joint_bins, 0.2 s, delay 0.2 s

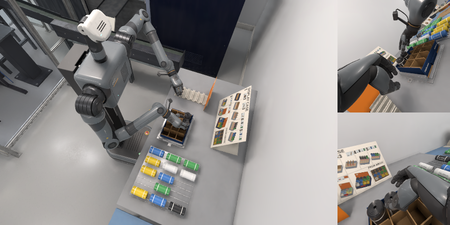R joints 6 16 -44 109 145 68 -60, 519 16 128, 60 44 -67, 64 -77 5, 51, tips 17 13 124, 27 80 125, 6 80 125, -13 40 66. L joints -10 85 -33 129 111 1 -54, 414 228 128, 30 -30 -91, -65 63 -42, 20, tips 17 -29 123, 25 -65 124, 6 -65 124, -13 -40 66. Torso joints 805. Base. Camera 535 -560 1275, -11 47 -88, 97 26 2

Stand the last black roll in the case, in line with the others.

128 152 128 141 129 113 120 135 128 128 128 128 128 128 128 128 128 128 128 128 127 128 129 128 128 127 128 52 128 128 128 128 128 128 128 128 128 128 128 128 128 128 128 128
